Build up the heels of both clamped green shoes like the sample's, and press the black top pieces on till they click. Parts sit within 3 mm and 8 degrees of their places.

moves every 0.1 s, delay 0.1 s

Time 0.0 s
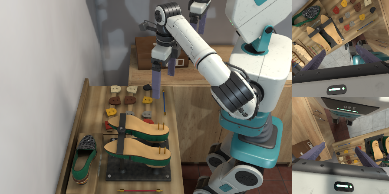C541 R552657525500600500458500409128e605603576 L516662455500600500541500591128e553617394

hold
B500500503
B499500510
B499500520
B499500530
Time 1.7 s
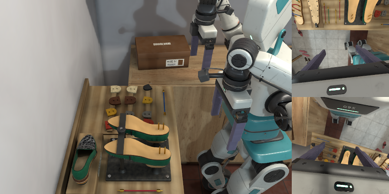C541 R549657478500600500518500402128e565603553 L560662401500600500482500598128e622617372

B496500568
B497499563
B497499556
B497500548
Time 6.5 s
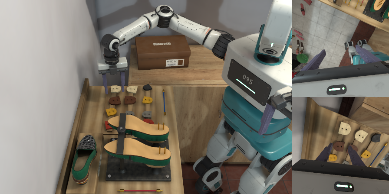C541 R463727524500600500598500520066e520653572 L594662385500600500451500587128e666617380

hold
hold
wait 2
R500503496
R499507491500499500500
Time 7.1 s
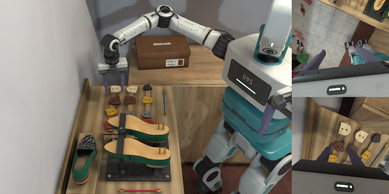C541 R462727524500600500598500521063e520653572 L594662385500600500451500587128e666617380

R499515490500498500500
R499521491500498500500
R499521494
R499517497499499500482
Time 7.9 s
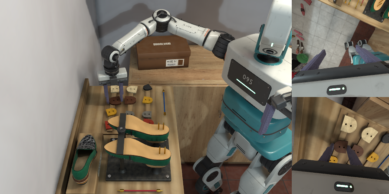C541 R462739520500600500597500524055e517657569 L594662385500600500451500587128e666617380

R500501500
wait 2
R500496500
R501490498500498500500
R509481490500489500500
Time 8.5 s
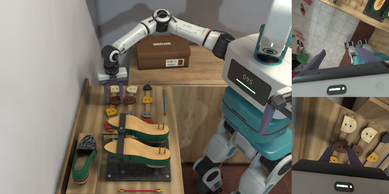C541 R462738520500600500597500524055e517656569 L594662385500600500451500587128e666617380

R519475482500478500500
R524475475500467500500
R526479472500460500500e501489496
R527482473500456500500e500489494
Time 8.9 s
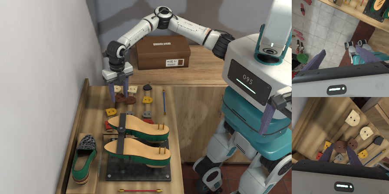C541 R470727511500600500580500560055e518653569 L594662385500600500451500587128e666617380

R526483474500455499500
R525485474500454499500
R524486475500454500500
R523486476500454500500
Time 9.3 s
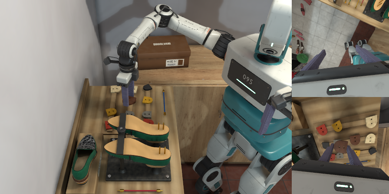C541 R482720499500600500522500598055e518649566 L594662385500600500451500587128e666616380

R523486476500454499500e498492487
R524487476500454499500
R524486475500454500500
R524486475500454500500
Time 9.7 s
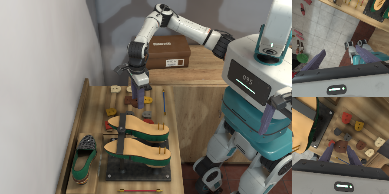C541 R493714489500600500453500588055e517646561 L594662385500600500451500587128e666617380

R525485474500454499500
R526484473500455499500e498491479
R527484472500458500500e499490478
R527484472500463500500e499491477
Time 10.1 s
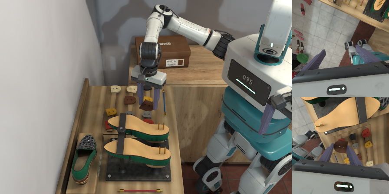C541 R504707477500600501407500537055e516643552 L594662385500600500451500587128e666617380

R526486474500469499500
R521490478500482499500
R516495483
R510498489499500500500
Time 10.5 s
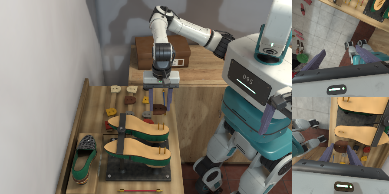C541 R514702467500600501400500500055e516640542 L594662385500600500451500587128e666616380

R504500495
hold
hold
hold
R500500500
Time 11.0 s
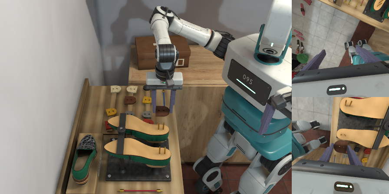C541 R517701464500600500400500500055e516639539 L594662385500600500451500587128e666616380

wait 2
R500500495
R500500489
R500501482
R500503477
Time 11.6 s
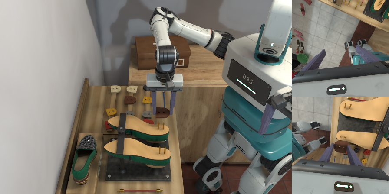C541 R517701461500600500400500500055e516639537 L594662385500600500451500587128e666616380

R499504480
R499505485
R500504492
R500504497
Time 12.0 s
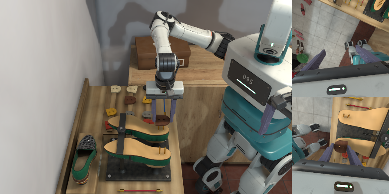C541 R516703453500600500400500500055e516640528 L594662385500600500451500587128e666616380

R500504500
R500506500
R500508500
R500511500
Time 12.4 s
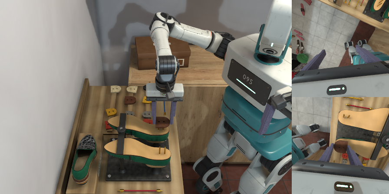C541 R516706452500600500400500500055e516641528 L594662385500600500451500587128e666616380

R500514500
R500515500
R500514500
R500512500e499503500
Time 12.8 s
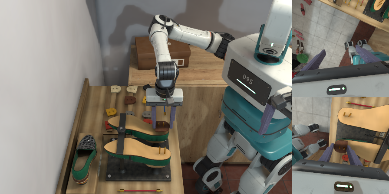C541 R516712452500600500400500500055e515643528 L594662385500600500451500587128e666616380

R500508500
R500504500
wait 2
R500502500500499500510
R500502500500499500508
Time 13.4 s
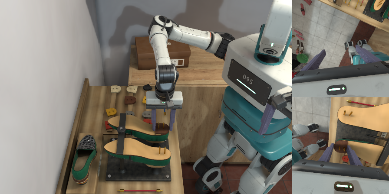C541 R516714453500600500400500500055e514644528 L594662385500600500451500587128e666617380

R500502500500500500500
hold
hold
hold
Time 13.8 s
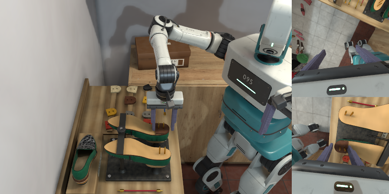C541 R517714453500600500400500500062e514644527 L595662385500600500451500587128e666617380

R498499500
R498493500
R497481505
R495466513
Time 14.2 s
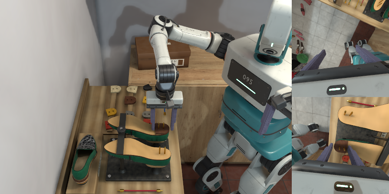C541 R517714453500600500400500500063e514644528 L594662385500600500451500587128e666617380

R490464527
R482474542500499500500
R476489551e502501547
R474500553500499500500e503507547
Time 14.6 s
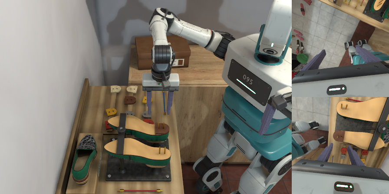C541 R511700464500600500400500499063e515640539 L594662385500600500451500587128e666617380

R473509552501498500503e503514544
R471515550501498500500e504517540
R470520548e506517536
R470522547501499500500
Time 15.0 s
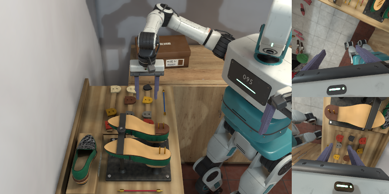C541 R499703487500600500400500497063e517646560 L594662385500600500451500587128e666617380

R469522546501498500504
R469522546
R469522546500499501500
R468522546500498501500
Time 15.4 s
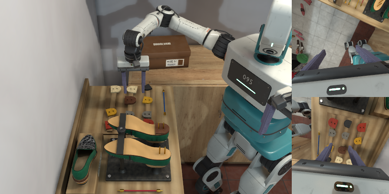C541 R485713508501600500400501495067e521654574 L594662385500600500451500587128e666617380

R468521546e509511517
R470521545e507507512
R472519541501499501500
R476517536
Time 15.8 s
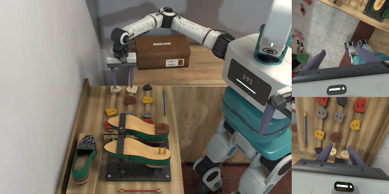C541 R471722529500600500400500493067e524659582 L594662385500600500451500587128e666617380

R481515528
R487513519500500500500
R493509510
R497505503
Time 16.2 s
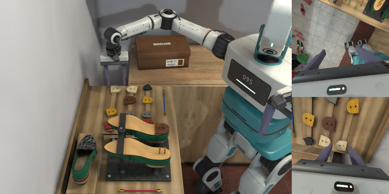C541 R463729541500600500400500492067e525662583 L594662385500600500451500587128e666617380

R499503501
R500501500
hold
hold
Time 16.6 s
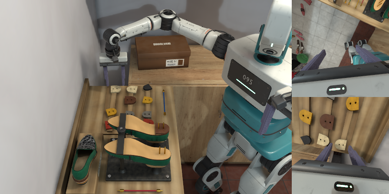C541 R462731543500600500400500492067e525663583 L594662385500600500451500587128e666617380

R500503500
R500507500
R500512500
R500515500
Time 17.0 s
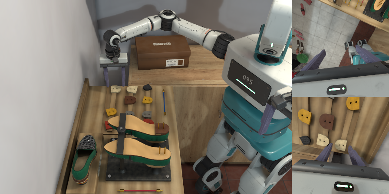C541 R462733543500600500400500492067e525663583 L594662385500600500451500587128e666617380

R500513500
R500510500500500500476
R500506500
R500503500
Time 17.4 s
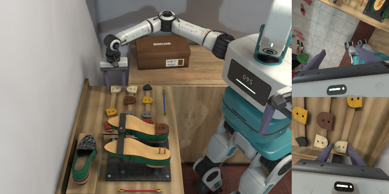C541 R462738543500600500400500492067e525665583 L594662385500600500451500587128e666617380

hold
hold
hold
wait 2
R500496500
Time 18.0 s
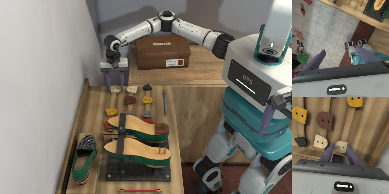C541 R462739543500600500400500492051e525665583 L594662385500600500451500587128e666617380

R502489497
R509480484
R517473470
R524472459500501500500e496486492
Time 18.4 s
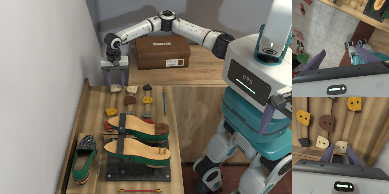C541 R464734540500600500400500492051e525664583 L594662385500600500451500587128e666617380

R528474454
R530475451500501499500
R530476450500502499500
R530476450
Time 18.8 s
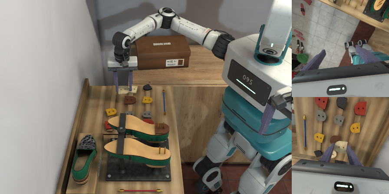C541 R476722520499600501400500494051e522658579 L594662385500600500451500587128e666617380

R530477450499502500500
R530478450e490482470
R530478450500501499500e491480466
R530480449500502499500e492481462
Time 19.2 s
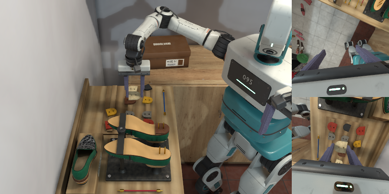C541 R489712498499600500400499496051e518651567 L594662385500600500451500587128e666617380

R530482448e494483460
R530484448499501500500e496484458
R530487449499501500500e499486457
R528493452499501500500e501489458
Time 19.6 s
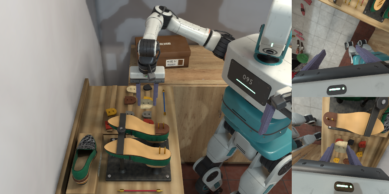C541 R503703475500600501400500499051e515643548 L594662385500600500451500587128e666616380

R525499457
R520503467
R514505477
R507504487
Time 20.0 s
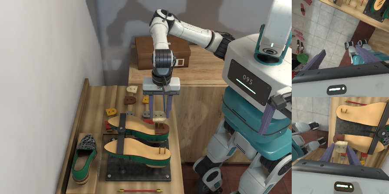C541 R513702457500600501400500500051e516639531 L594662385500600500451500587128e666617380

R503502494
hold
hold
hold
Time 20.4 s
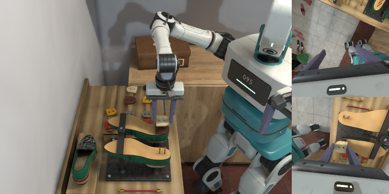C541 R516703452500600500400500500051e516640527 L594662385500600500451500587128e666617380

R499502500
R499504500
R500505501
R500506501
R500507500
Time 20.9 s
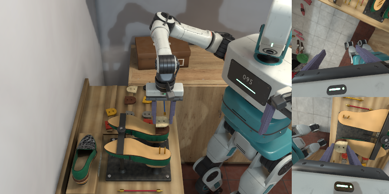C541 R516704452500600500400500500051e516640527 L594662385500600500451500587128e666617380

R500509500
R500511500
R500512500
R500512500
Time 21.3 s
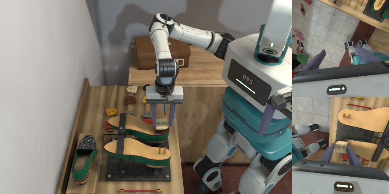C541 R516709452500600500400500500051e515642527 L594662385500600500451500587128e666617380

R500510500500501500511
R500506500
R500503500500500500500
hold
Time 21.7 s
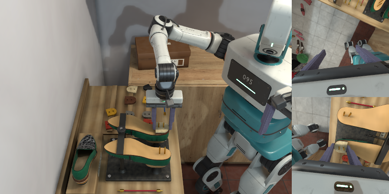C541 R516713452500600500400500500051e514644527 L594662385500600500451500587128e666617380

hold
hold
R500500500
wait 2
R500494500
R500487503
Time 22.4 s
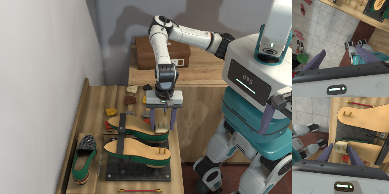C541 R516713452500600500400500500062e514644527 L594662385500600500451500587128e666617380

R501479516500502500500
R501477531500504500500
R495492544500506500500e501496543
R488513551500508500503e500507550
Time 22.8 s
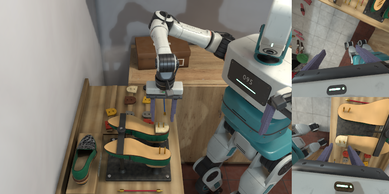C541 R516705459500600500400500503062e515641535 L594662385500600500451500587128e666617380

R481530545500508499500e499517544
R478540534501508499500
R479540522501507500500
R483537513501505500500
